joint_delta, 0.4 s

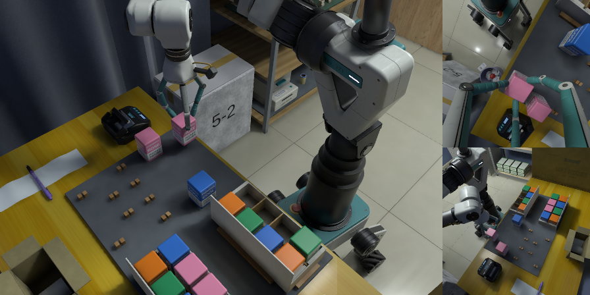R joints 132 70 -109 127 -77 92 -134, 402 -248 115, 0 0 -100, 99 16 0, 47, tips 0 -24 198, 30 15 199, -28 14 199. Torso joints 186. Base. Camera 708 423 822, -35 -56 -75, -84 54 -1

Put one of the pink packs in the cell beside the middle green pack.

R516289532502582433690485t500502500i493497499m506497499 B500500500
